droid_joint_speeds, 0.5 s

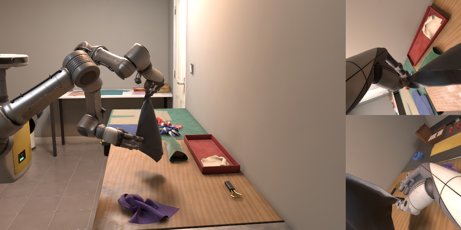R joints 128 21 -111 113 -118 99 40, 601 -12 185, 92 22 -31, 23 -97 0, 22, tips 15 32 134, 25 70 135, 7 70 135, -12 70 131. L joints 133 25 -107 73 98 -108 51, 651 70 376, -27 70 -66, -96 -24 14, 0, tips 18 -47 134, 28 -53 136, 8 -52 135, -11 -52 132. Torso joints 556. Base. Camera 577 -1319 571, 13 97 -21, 99 -13 1

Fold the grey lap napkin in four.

[0.00, 0.00, 0.01, -0.03, 0.00, -0.01, -0.03, 0.79, 0.000, 0.000, 0.000, 0.000, 0.000, 0.000, 0.000, 0.000, 0.000, 0.000, 0.000, 0.000, 0.00, 0.00, 0.00, 0.00, 0.00, 0.00, 0.00, 1.00, 0.000, 0.000, 0.000, 0.000, 0.000, 0.000, 0.000, 0.000, 0.000, 0.000, 0.000, 0.000, 0.000, 0.000, 0.000, 0.000]
